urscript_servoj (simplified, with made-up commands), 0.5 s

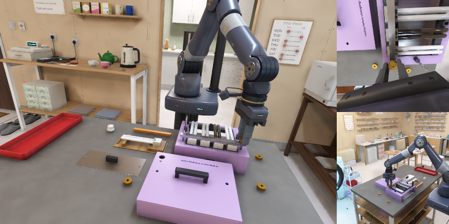R joints -27 48 74 0 58 102, 522 236 987, 0 0 -100, -97 -26 0, 25. Torso joints 591. Base. Camera 1094 84 1290, -91 -16 -39, -20 98 6
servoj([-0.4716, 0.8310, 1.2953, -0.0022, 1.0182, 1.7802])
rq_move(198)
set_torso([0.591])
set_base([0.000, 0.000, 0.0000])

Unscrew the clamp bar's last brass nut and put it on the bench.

servoj([-0.4715, 0.8292, 1.2980, 0.0031, 1.0173, 1.0132])
rq_move(211)
set_base([0.000, 0.000, 0.0001])
